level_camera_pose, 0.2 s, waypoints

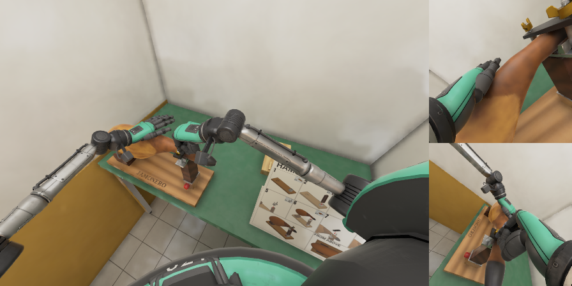R -103 418 339, -23 97 11, -87 -26 42, 0, tips 21 44 80, 17 50 125, 6 43 74, -10 40 66, -23 39 60. L -228 508 475, 31 89 35, -57 46 -67, 29, tips 56 -104 74, 27 -144 97, 4 -153 102, -18 -145 98, -40 -123 86. Base. Head -16 48. Camera 725, 0 74 67, 100 0 0
R474605335477597511413474542000t500500500i500500500m500500500r500500500l500500500 L443627369531589535443546433029t500500500i500500500m500500500r500500500l500500500 B500500500 E500500

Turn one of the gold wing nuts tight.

R469605333477597511413474542000t501500501i501496498 L443631368531588536442547433029t499500501i500501500m500500501r501500500
